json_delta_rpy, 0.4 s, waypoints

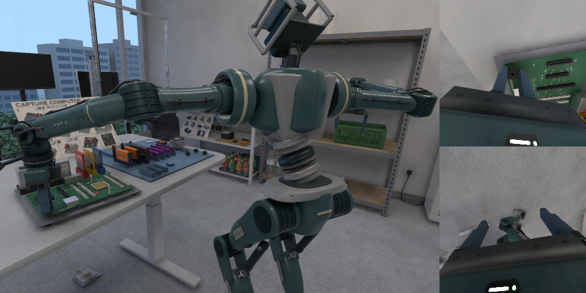R 140 -498 168, 1 1 -100, -91 -42 -1, 110. L 90 759 50, 0 0 -100, 100 -2 0, 23. Base. Camera -676 610 413, 86 -42 -28, -44 -90 3

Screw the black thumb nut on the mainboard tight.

{"right": {"position": {"x": 0.0, "y": -0.2, "z": -0.2}}, "left": {"position": {"x": -1.4, "y": -1.7, "z": 0.0}, "rotation": {"roll": 0.2, "pitch": 0.2, "yaw": -51.7}, "grip": 0.00}}
